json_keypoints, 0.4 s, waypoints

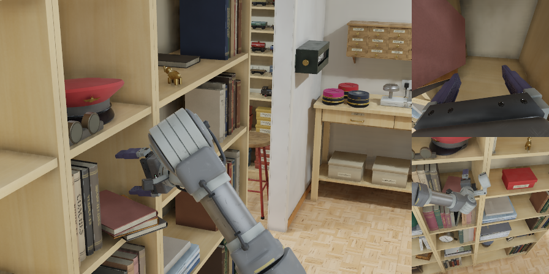R 658 117 126, 81 55 -21, 6 28 96, 94. Camera -710 494 686, 87 -38 -31, -40 -92 0
{"arm": {"points": [561.2, 51.2, 151.4, 654.9, 101.0, 71.5, 661.9, 132.6, 180.8]}}

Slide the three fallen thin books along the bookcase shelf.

{"arm": {"points": [581.1, 39.0, 134.5, 673.9, 92.2, 55.7, 682.0, 119.4, 166.1]}}
